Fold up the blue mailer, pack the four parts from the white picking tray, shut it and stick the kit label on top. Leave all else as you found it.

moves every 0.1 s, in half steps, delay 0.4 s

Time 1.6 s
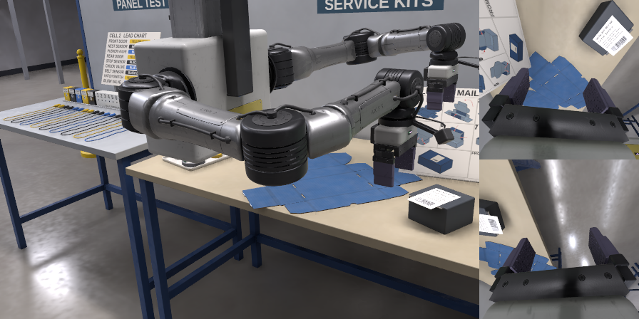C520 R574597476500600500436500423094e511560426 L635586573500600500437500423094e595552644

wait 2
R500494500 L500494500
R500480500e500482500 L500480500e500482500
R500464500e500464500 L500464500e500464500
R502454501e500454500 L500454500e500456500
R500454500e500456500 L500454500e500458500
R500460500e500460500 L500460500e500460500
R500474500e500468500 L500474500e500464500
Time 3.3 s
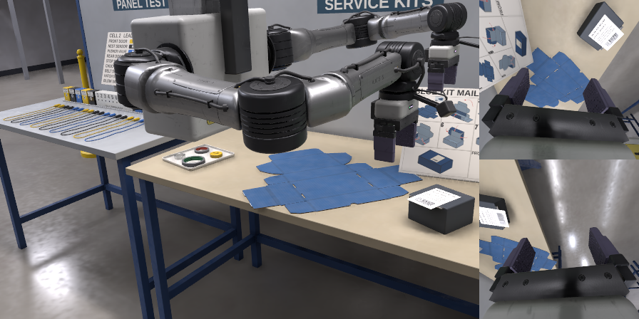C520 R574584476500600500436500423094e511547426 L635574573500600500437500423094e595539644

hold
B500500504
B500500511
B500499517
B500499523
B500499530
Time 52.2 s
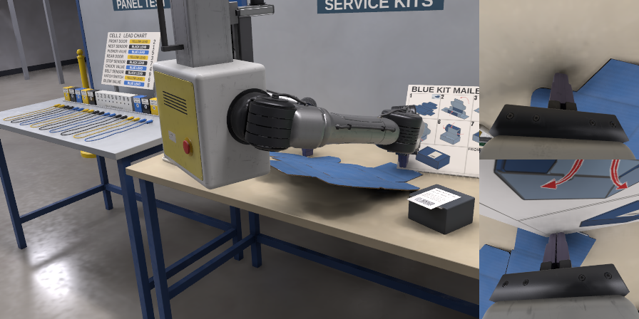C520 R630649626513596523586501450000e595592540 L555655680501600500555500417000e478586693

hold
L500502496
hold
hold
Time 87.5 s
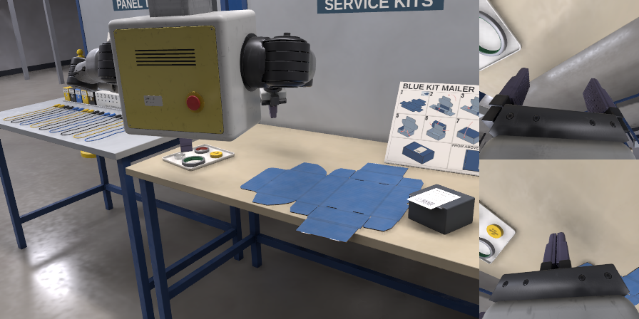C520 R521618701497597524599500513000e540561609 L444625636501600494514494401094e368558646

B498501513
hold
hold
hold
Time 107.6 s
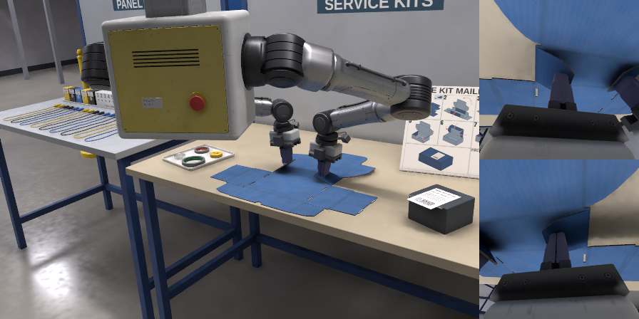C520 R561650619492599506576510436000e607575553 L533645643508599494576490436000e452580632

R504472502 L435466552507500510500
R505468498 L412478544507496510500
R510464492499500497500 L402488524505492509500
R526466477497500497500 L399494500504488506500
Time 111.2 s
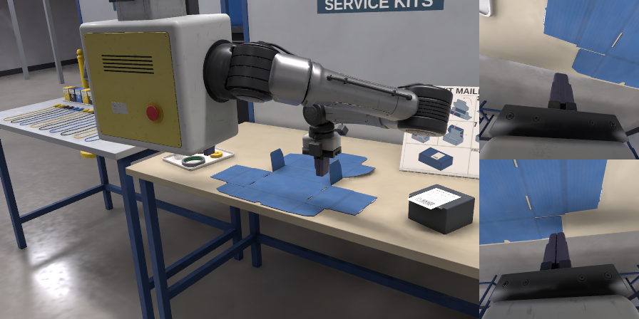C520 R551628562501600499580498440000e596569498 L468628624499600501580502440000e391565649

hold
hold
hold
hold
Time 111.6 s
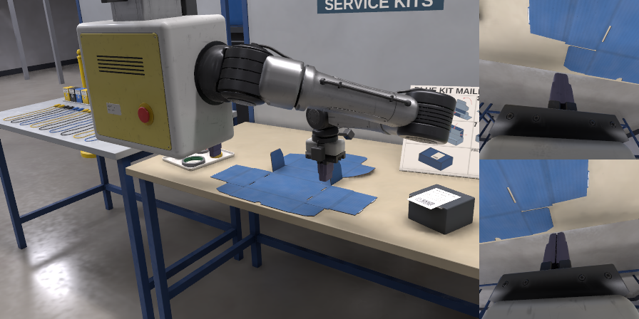C520 R552628555501600499577498436000e592569486 L472628622499600501577502436000e398565650

hold
hold
R499526497 L501526498
R495554496500502500500 L499552497
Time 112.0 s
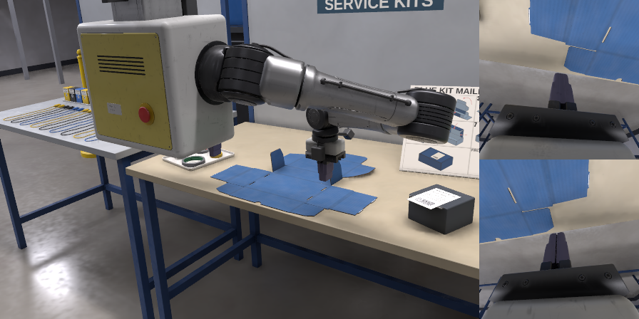C520 R552628555501600499577498436000e592569486 L472628622499600501577502436000e398565650

R493580492 L497578497500502500500
R493594492500502500500 L497592497
R495584496 L499582497
R498562499 L500560500
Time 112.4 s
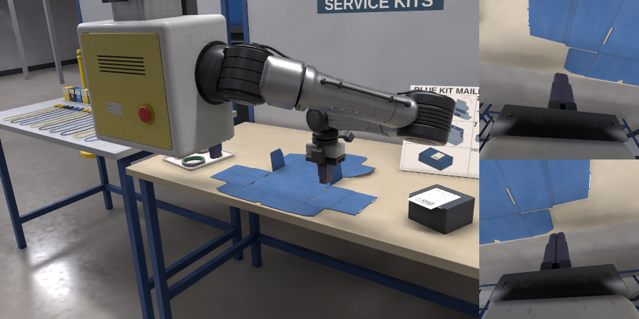C520 R552632555501600499577498436000e592570486 L472632622499600501577502436000e398566650

R499540502 L503540499e511514496
R497524503 L503526497
R496514505e498504510 L503514497
R494510504e500500511 L506510496
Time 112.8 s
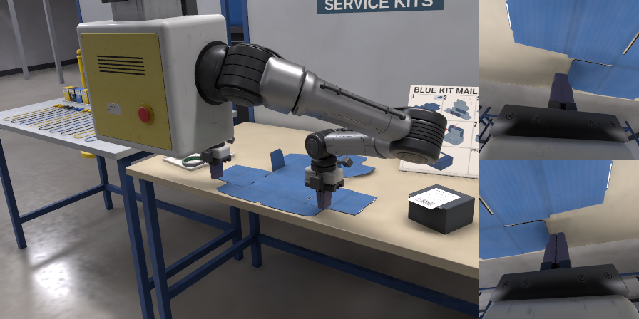C520 R551650554501600498576498435000e588579486 L472650621499600501576502435000e400575647

R492504507 L510504493
R489504510 L510500492
hold
R492502507 L501500498
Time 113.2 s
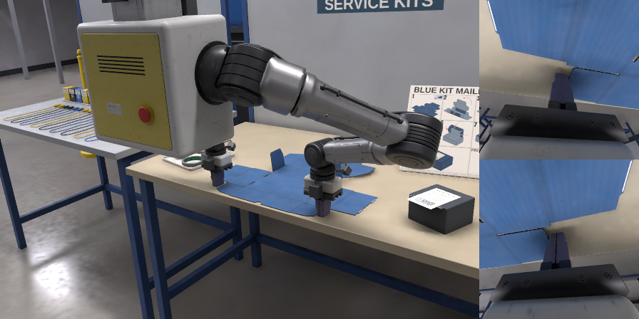C520 R550655554501600499576498435000e587582488 L472655621499600501576502435000e402578647

R490492507
R490480508
R486464511
R483454514
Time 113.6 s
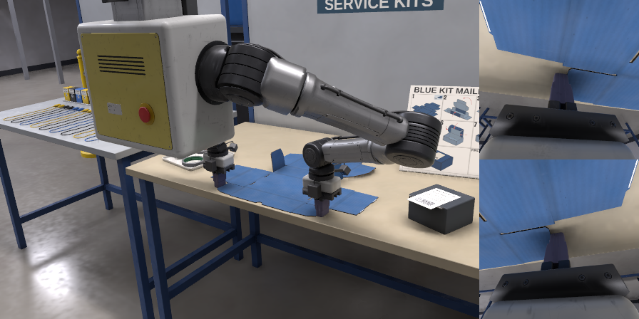C520 R550655555502600498576497435000e587582489 L474655619499600502576502435000e404579646

R474452523503500503500
R465454530505500504500
R452464542506500505500
R443480549506502507500
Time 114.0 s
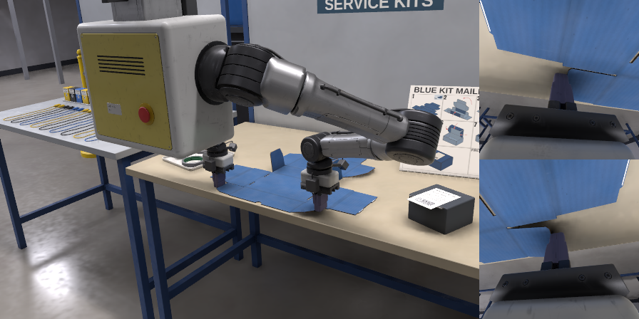C520 R548650556502600498576497435000e587581490 L473655620498600502576503435000e403579646

R439500552506502507500
R446512546506500507500e479522552
R451530540506500507500e477526542
R458542534506500507500e475532531
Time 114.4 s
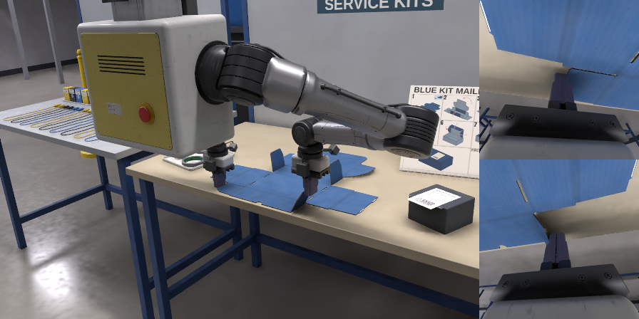C520 R541641563499600500576501435000e588580495 L474655620498600502576502435000e403579646

R470546524506500505500e477530516
R481542513505500504500
R487538505
R491532500
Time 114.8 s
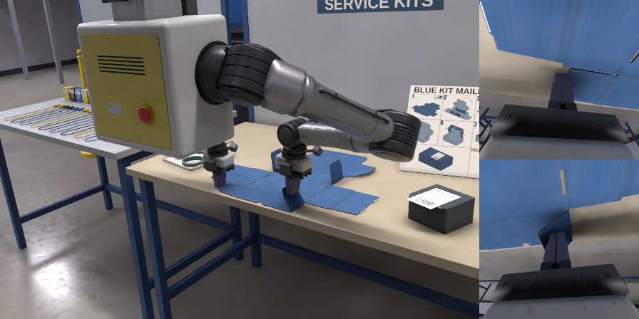C520 R529645572494600504576507435000e583585506 L474655619499600501576502435000e404579646

R494520499
hold
hold
L503500497
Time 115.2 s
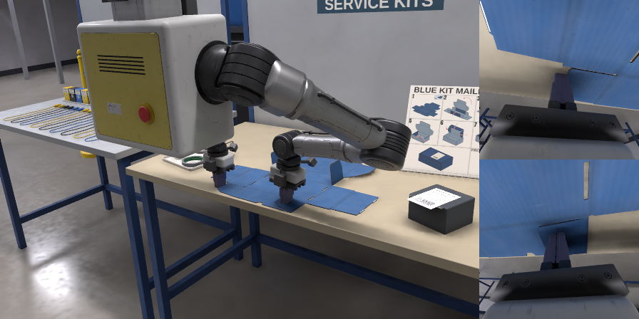C520 R525653575492599507575510435000e578591509 L474655619499600501576502435000e404579646

L506498496
L507490494
L507478494
R492520499 L510466492
L515458487
L522454479497502497500
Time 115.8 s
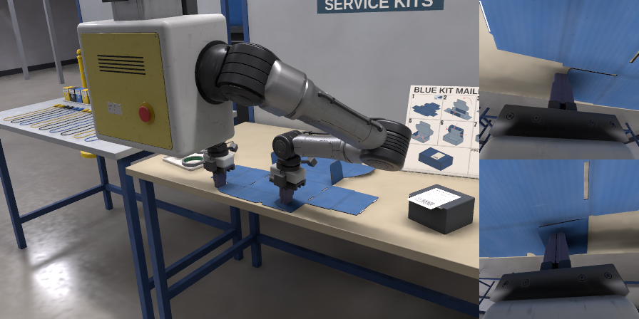C520 R525653575492599507575510435000e578591509 L474655619498600502576502435000e404579646

L531456475495500496500
L541462463496500494500
L550474457496500494500
L554494452494502493500e556512497
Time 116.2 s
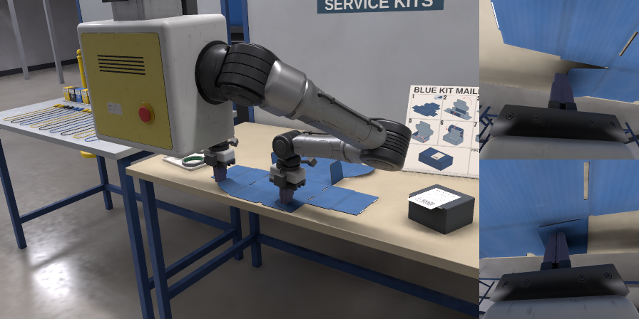C520 R525653575492599507575510435000e578591509 L475649618498600502576503435000e404577647

L548506456494500493500
L543518458494500493500
L540532461494500493500
L529542469494500493500
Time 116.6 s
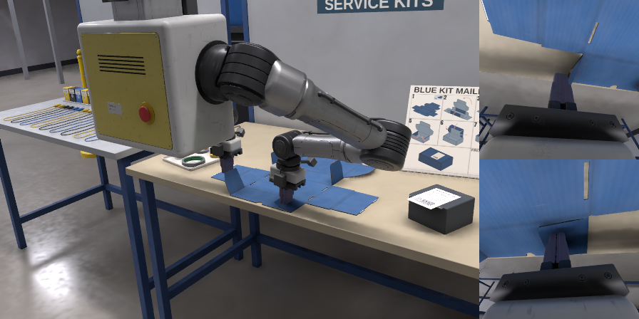C520 R525653575492599507575510435000e578591509 L483640612501600500576499435000e411576648

L520546480495500496500
L509542489496500498500
R495518498 L503530493
R494506499 L499502497
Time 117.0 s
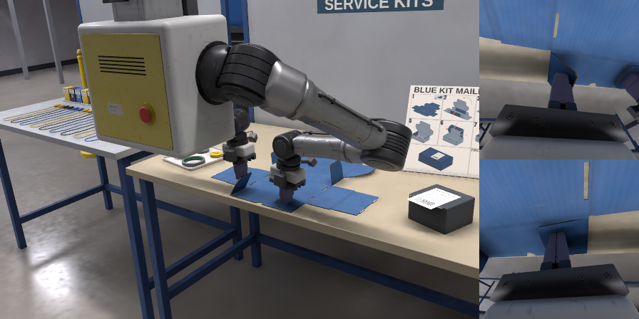C520 R525653575492599507575511435000e578592509 L494644603506600496576493435000e422581645

R494490499 L496476498
R496474500 L497462501
R502464501 L499460502e501476512
R504462502 L502462501e501474512
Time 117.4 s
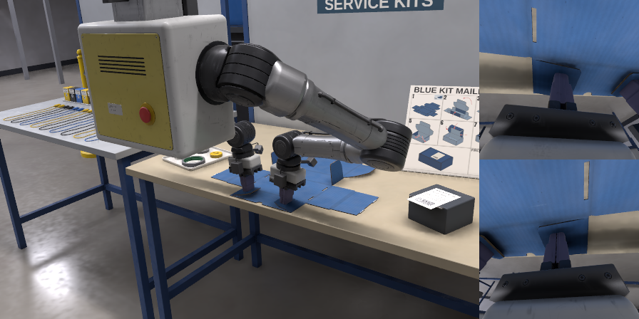C520 R525653575492599507575511435000e578591509 L498652599508599493576489435000e425587642

R501462503 L500462500500504500510
R501460503500498500500 L497462503501514498508
R502460505500494500509 L494464504503524497515
R504462515501482498500 L493472506503532497500
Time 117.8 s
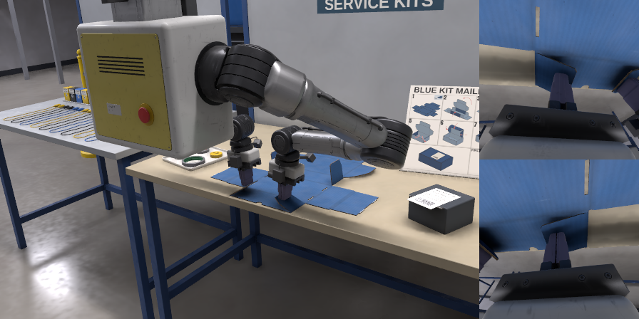C520 R525649575492599507576510435000e579590509 L497646599508599493576489435000e425584644

R505468524501472498517e506470531 L493480506501536498523
R503480528499468497500 L492486507502536496500
R504490530499466497527 L492490507503536497516
R504496530499462497500 L491492505503536497500
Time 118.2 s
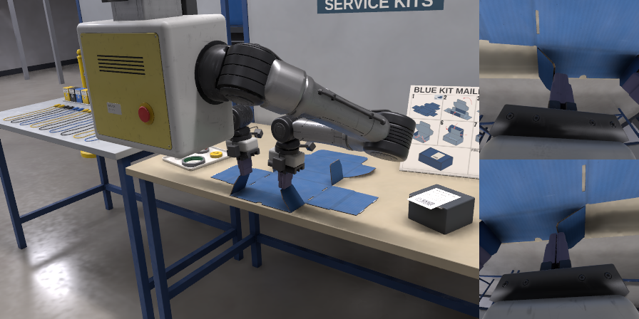C520 R525640576492599507577510437000e581586511 L497637600509599494569489428000e424578646

R507498534502456496527 L493492506503534497508
R507500543502446496500 L493494506503534497500
R507500553500436496526 L493494506502536496508e495480506
R507498558501430494500 L492494507502538496500
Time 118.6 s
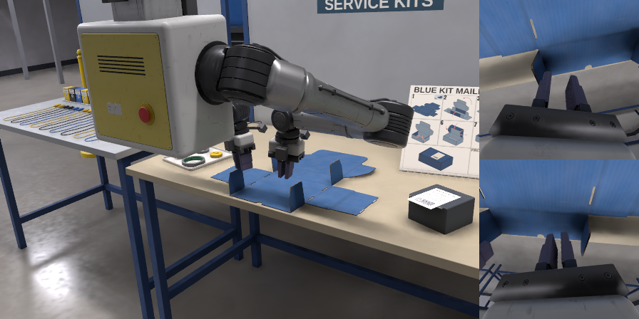C520 R526635582492600505590509456015e582580517 L495634601509599493546490412031e423574648

R509498559501430494524 L492494507503538497513
R509500557500430496500 L490496507504546495500
R508500556500428496522 L488496508505556494521
R508500556502430495500e477476547 L486494511505566494500
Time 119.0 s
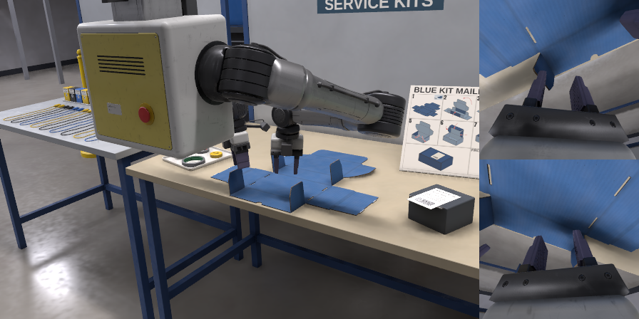C520 R527635591494600502600506495051e580577526 L494632602510599493521491403047e422571649

R507508553502436495511 L485496513505572494521
R507538538502454496500 L486504511505568494500
R503566519501474498500 L488514508504556495500e494486504
R500568504 L492530503503534497500
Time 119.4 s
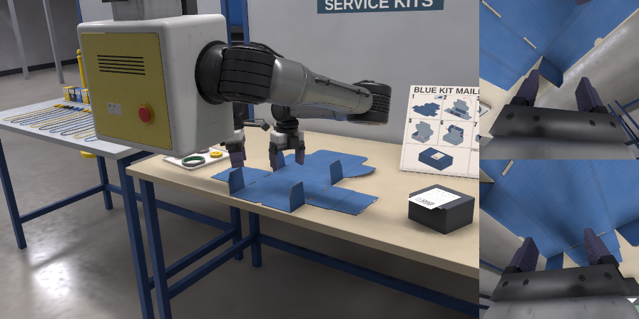C520 R529634604497600499588503548083e575572537 L491631604511599492485494401068e419567651

R500548500500498500500 L497538501503514499500
R501526498 L500526500
hold
hold
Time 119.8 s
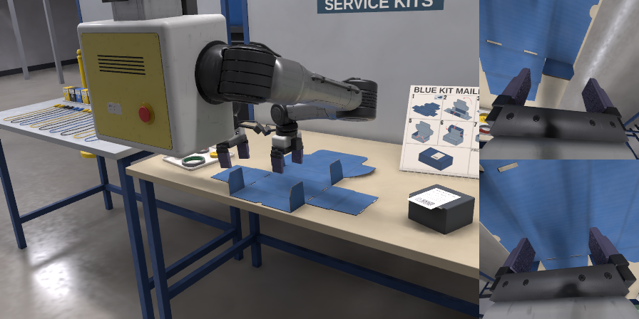C520 R531642612500600500566500575094e569573544 L488632607511599491440499420089e417563652

hold
R501516498 L503520497
R503530497 L504538495
R502530496 L503538497
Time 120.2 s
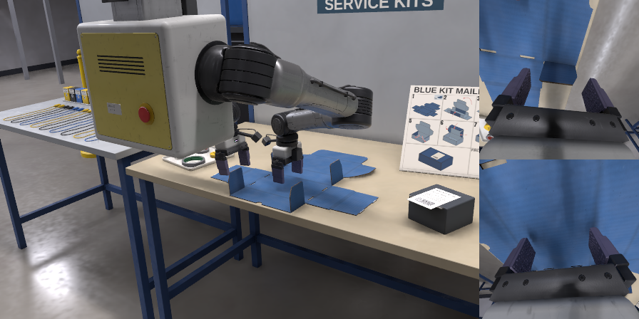C520 R531649612500600500565500576094e567577544 L488637607511599491435500424089e417565651

R501522498 L502530501
R498516499 L502520505
R499514497 L501512503
R494520493500498500500 L503506503
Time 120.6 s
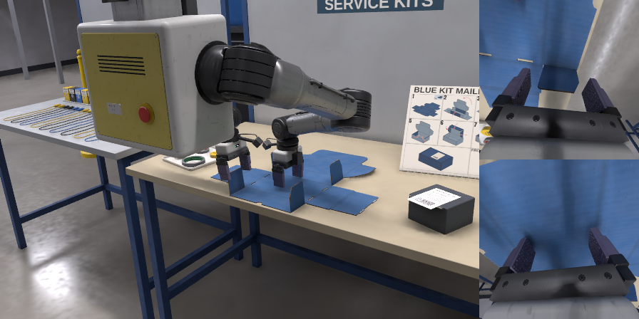C520 R531653612500600499565500576094e566579544 L489642606511599491435500424089e418568651

R492530490 L504502506
R491532487 L506492507
L507486510
L509480515
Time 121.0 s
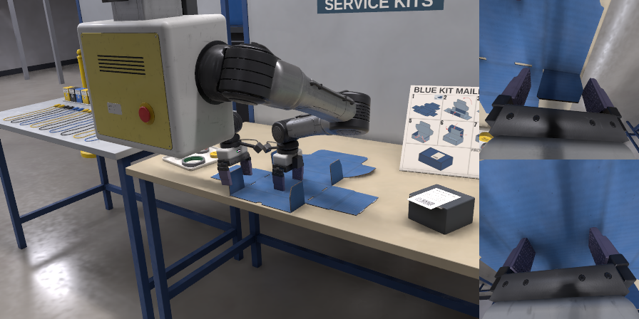C520 R531655612500600500565500576094e565580543 L489646607511599491435500424089e419570650

L514476517
L518472523
L524470530501498498500
L530472540e513474506
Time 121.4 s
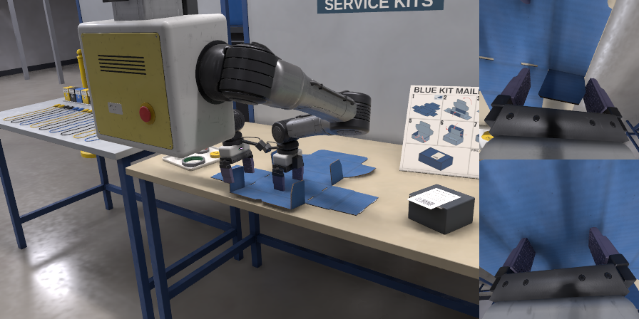C520 R531655612500600500565500576094e565581543 L491644609510599491435500424091e419569650

L535476544e520474505
L538486548
L538496548
L533506543
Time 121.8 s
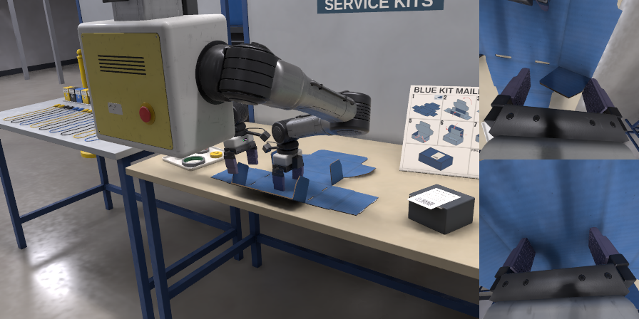C520 R531655612500600500565500576094e565581543 L495638614510599490435499424091e420566651

L528512535
L519516526
R491528487500498500494 L510516516
R489506486e504494500 L502514505
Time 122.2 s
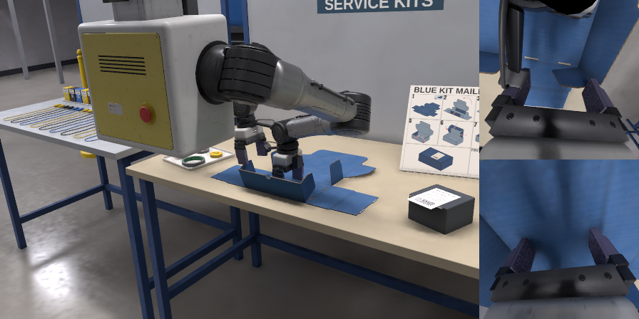C520 R531655612500600500565500576094e565581543 L504635624510599490435499424090e425562651

R490478484500498500483
R492436488
R497404492500500500479
R487408481
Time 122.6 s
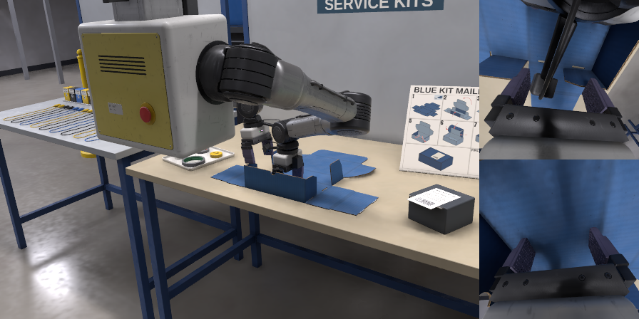C520 R531655612500600500565500576094e565581543 L509637629510599490435499424090e428563650

R472428465500500500475
R458460448
R449488438500500500474e510498487
R456512447e504508491
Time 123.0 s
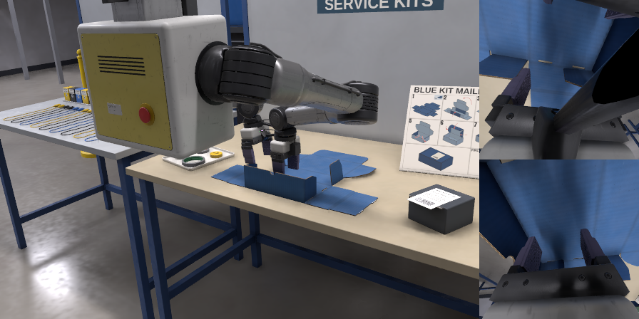C520 R529640609500600500565500576064e570574542 L509637630510599490435499424090e429563650

R470526465497500501480e498516495
R483538479
R493538492
R498524499500500500500
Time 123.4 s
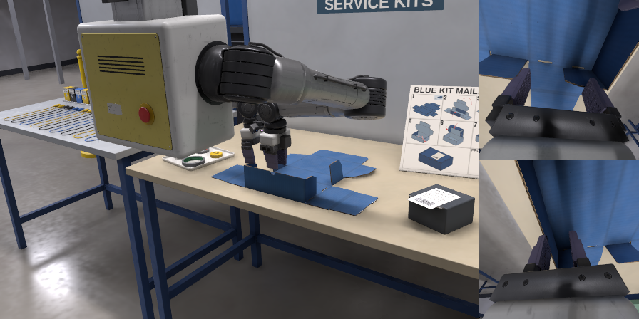C520 R520633598500600501565499576030e574570539 L509637629510599490435499424089e429563650

hold
R501502498
R501502498500500500486
hold
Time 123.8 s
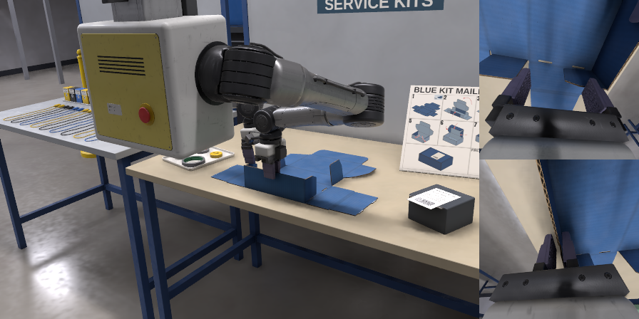C520 R517641594500600500565500576014e573574538 L509637629510599490435499424089e429563650

hold
hold
hold
hold
hold
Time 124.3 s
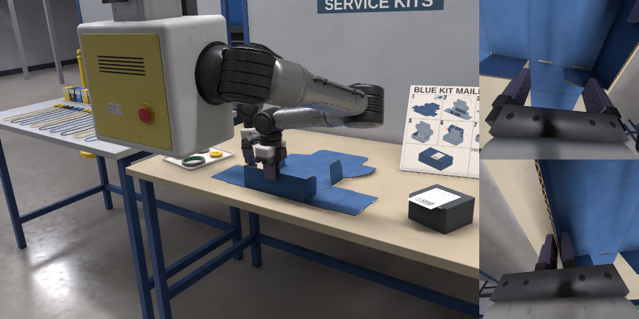C520 R517641594500600500565500576007e573575538 L509637629510599490435499424089e429563650

hold
L502488505
L512472517
R500502500 L538476543
R500502500 L559492568e548494491
L568502577500502500500e558500484
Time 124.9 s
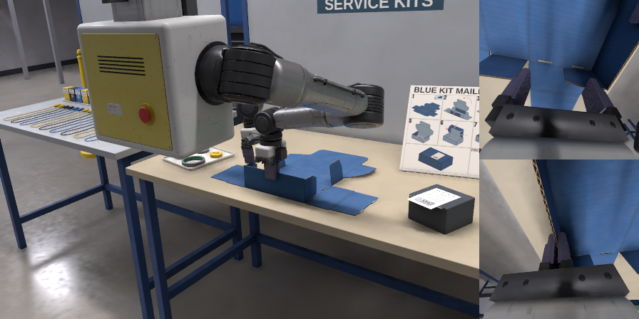C520 R517641594500600500565500576003e573575538 L509637629510599490435499424090e429563650

R500504500 L564512573e560510479
L539538546e547524479
R499506497 L516560518
R499506497500502500500 L503562503
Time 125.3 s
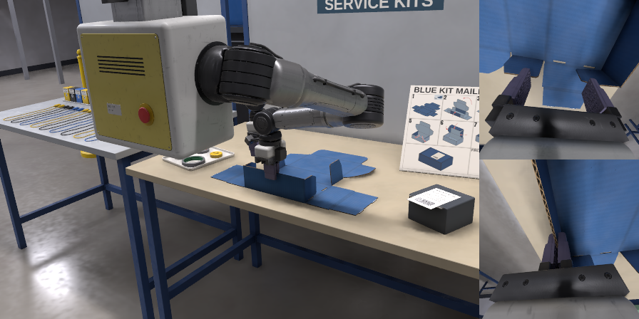C520 R517641594500600500565500576003e573575538 L516633638511599491435500424089e434561650

L499548497
R499508497 L493524492
L489502486
L485490484
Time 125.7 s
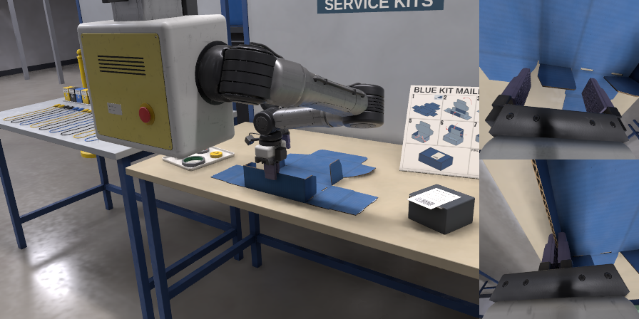C520 R517641594500600500565500576003e573575538 L525641649510599490435499424089e444566645

L483484484
L481478478
L478474475
L473474468
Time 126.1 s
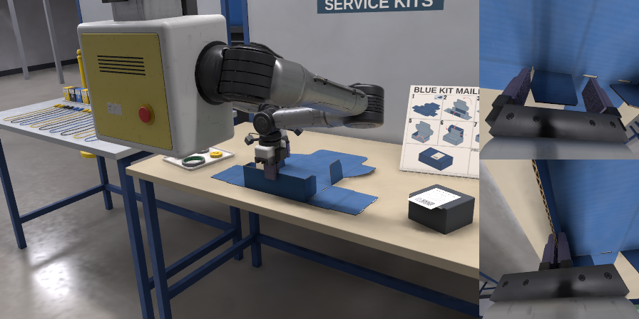C520 R517641594501600501565499576003e573575538 L524646647511599491435500424090e444570644

L466476458e472480514
L457480450e467478514
L452488446
L452502446
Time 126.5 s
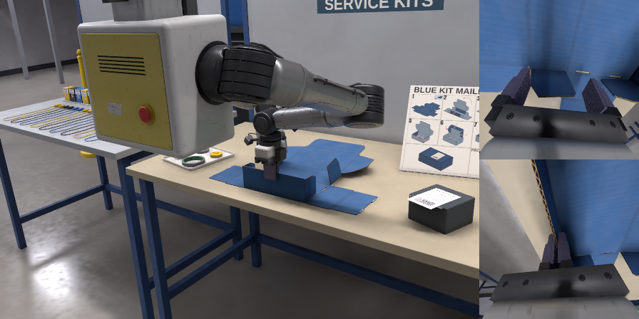C520 R516641594500600500564500577003e573575538 L521641644511599492435501424091e439566647

L457512450498500505500
L464522458501500512500
L473528468505500518500
L479530478507500519500
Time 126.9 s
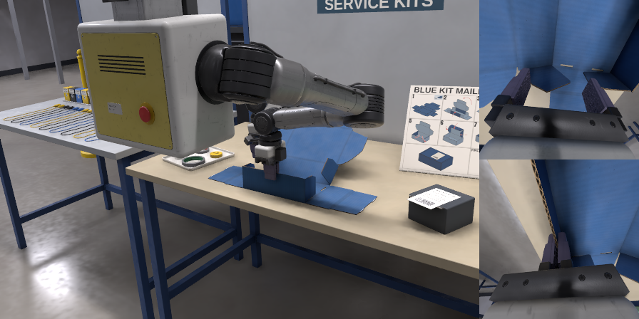C520 R516641594499600500563501578003e573575538 L514635636512599492435502424091e432562650

L485530484503500519490
L489528486497500516500
L492528488492500512479
L493528490
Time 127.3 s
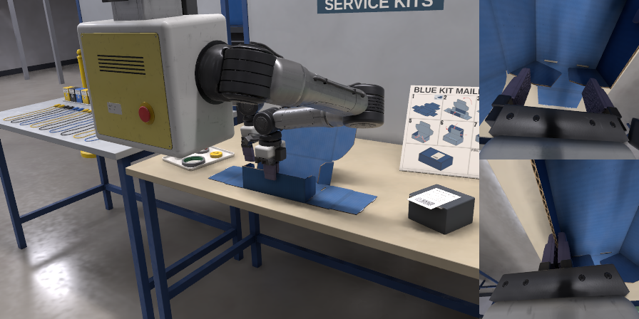C520 R516641594500600500563500578003e573575538 L508635629509600498435504424090e430561651

hold
hold
hold
hold
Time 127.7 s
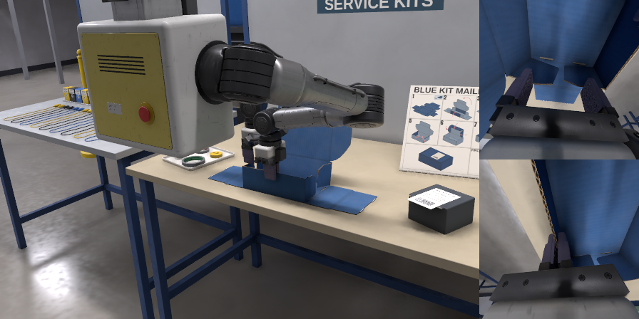C520 R516641594500600500563500578003e573575538 L507636627501600502435503424078e434561650

R503506499500504500510 L496520498
R503504499500504500523
R503502499 L495520498
R503496499
R500474500500504500500 L496522498
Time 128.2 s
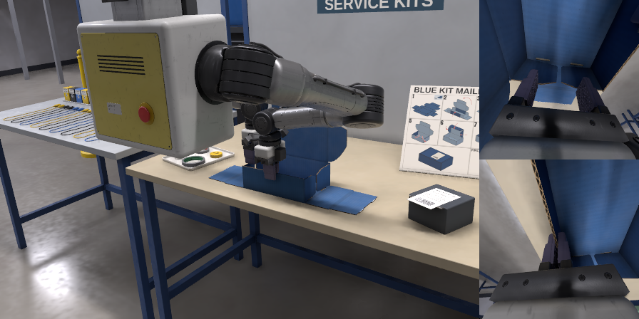C520 R516641594500600500564500577003e573575538 L507637627500600501435501424067e434561650

R503454499500504500506
R522452490500514500500
R539462481500528500495
R561480471498542499500
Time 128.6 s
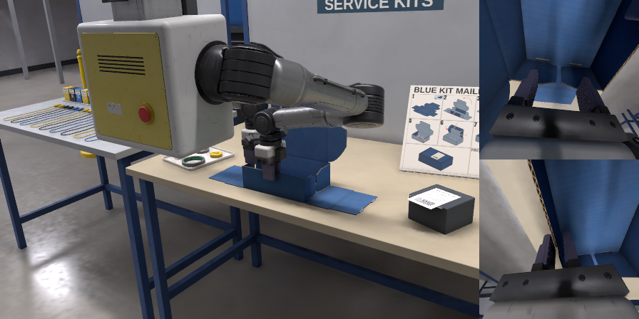C520 R517640594500600500565500576022e573575538 L507637626500600500435500424067e434561650

R575494466500552500496
R586500460501558498500
R591502458499562497495e538490425
R593502459498564499500
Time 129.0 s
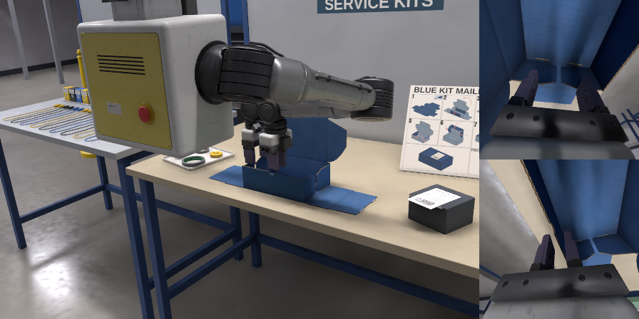C520 R522631591500600500576500566021e577570535 L507637626500600500435500424067e434561650

R593500459500564500497
R594500457500564500500
R594502457501564498500
R593502459499564497500
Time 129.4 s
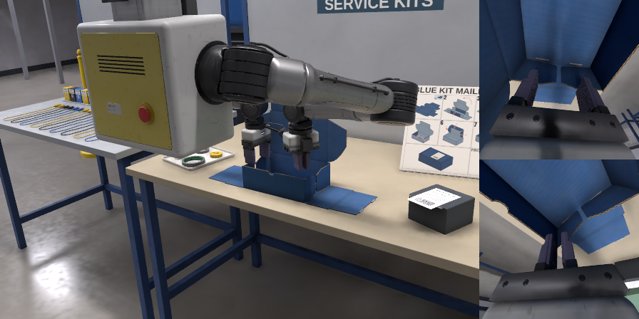C520 R541631583501600500597499526012e586569519 L507637626500600500435500424067e434561650

R593502459498562499493e514486436
R590512457500558500500e509488441
R585526457501552498500
R567550462501534498500
